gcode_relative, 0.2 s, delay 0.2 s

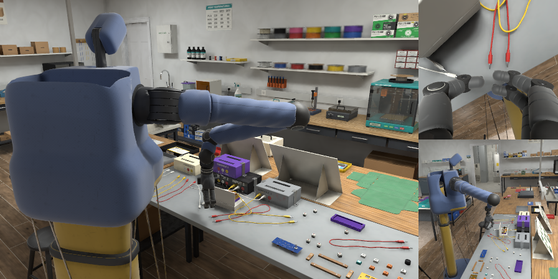R 394 -325 74, 0 -1 -100, -92 -40 1, 14, tips 0 -19 159, 15 18 160, -15 18 160. Base. Camera -1071 -642 890, 93 19 -30, 20 -98 -1

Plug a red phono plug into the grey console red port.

G4 P0
